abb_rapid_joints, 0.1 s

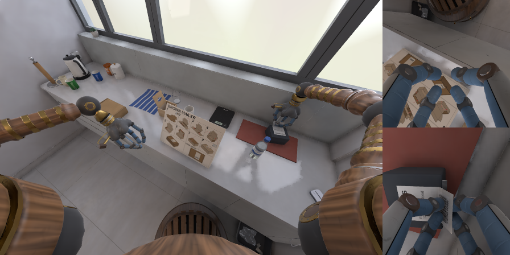R joints 56 91 -122 57 111 -68 51, 719 -650 105, -7 2 -100, 56 -83 -6, 14, tips 0 -18 178, 15 0 177, 0 16 176, -20 -2 177. L joints 82 88 -103 124 110 -66 -23, 478 289 223, -12 -49 -86, -55 76 -36, 30, tips 0 25 179, 25 0 179, 0 -25 179, -24 0 179. Torso joints 392. Base. Head 0 52. Camera 111 0 830, 62 0 -79, 0 -100 0
T_ROB_R: MoveAbsJ [55.7,91.2,-122.4,56.7,111.3,-68.0,51.5], vmax, fine, tool0;
T_ROB_R: g_MoveTo 14.2;
T_ROB_R: Set_thumb [0.0,-18.1,178.0];
T_ROB_R: Set_index [15.2,0.0,177.0];
T_ROB_R: Set_middle [0.1,15.7,176.1];
T_ROB_R: Set_ring [-19.6,-1.7,177.3];
T_ROB_L: MoveAbsJ [81.5,88.5,-103.5,124.1,109.5,-66.2,-23.5], vmax, fine, tool0;
T_ROB_L: g_MoveTo 29.9;
T_ROB_L: Set_thumb [0.0,24.8,178.7];
T_ROB_L: Set_index [24.8,0.0,178.8];
T_ROB_L: Set_middle [0.2,-24.7,179.1];
T_ROB_L: Set_ring [-24.1,0.0,178.7];
Set_torso [392.4];
Set_base [0.0,0.0,0.0];
Set_head [0.0,51.6];

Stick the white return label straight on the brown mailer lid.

T_ROB_R: MoveAbsJ [55.7,91.1,-122.4,56.5,111.3,-67.8,51.4], vmax, fine, tool0;
T_ROB_R: g_MoveTo 0.4;
T_ROB_R: Set_thumb [0.0,-14.6,176.5];
T_ROB_R: Set_index [12.5,-0.1,175.6];
T_ROB_R: Set_middle [0.1,13.8,175.1];
T_ROB_R: Set_ring [-15.5,0.0,175.4];
T_ROB_L: g_MoveTo 30.1;
T_ROB_L: Set_thumb [0.0,24.4,178.7];
T_ROB_L: Set_index [24.4,0.0,178.9];
T_ROB_L: Set_middle [0.2,-25.3,178.8];
T_ROB_L: Set_ring [-24.5,0.0,178.9];
Set_base [0.1,-0.1,0.0];
